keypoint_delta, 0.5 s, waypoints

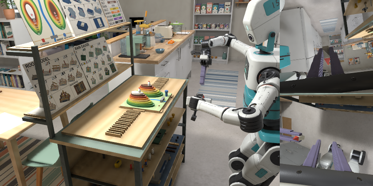R 381 560 1519, -18 86 -47, 32 50 80, 33. L 345 610 1345, 35 34 87, -93 1 37, 17. Base. Camera 1574, -1 38 93, 100 4 0

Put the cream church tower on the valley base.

R501500500498500500498500500 L500500500516500494484501506 B549500500
